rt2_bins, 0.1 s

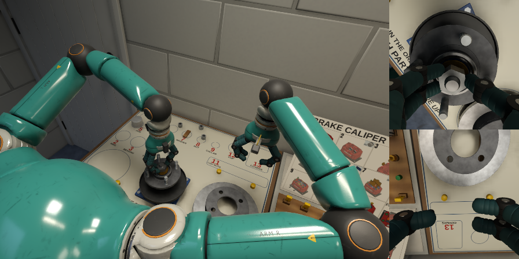R 419 -340 210, -1 0 -100, -1 100 0, 37, tips 0 -28 130, 12 26 131, -12 26 131. L 328 -71 137, 0 1 -100, 85 -53 -1, 22, tips 0 20 145, 12 -19 146, -12 -21 146. Base. Camera -42 -337 710, 68 29 -67, 43 -90 5

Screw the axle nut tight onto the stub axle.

0 128 128 128 128 128 128 179 128 128 128 128 128 128 128 128 128 128 128 127 128 127 82 240 128 128 128 128 128 128 128 128 128 128 128 128
